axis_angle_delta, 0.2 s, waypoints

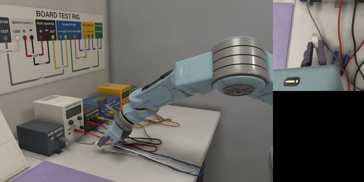R 690 196 48, 67 22 -71, 31 -95 0, 15. Base. Camera 279 797 393, 42 -88 -24, -90 -43 0

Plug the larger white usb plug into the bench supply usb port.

position: 3.5 -0.7 2.0; rotation: 0.00 0.00 -1.00 7.3; gripper: 0.0
base: 0.0 0.0 0.0
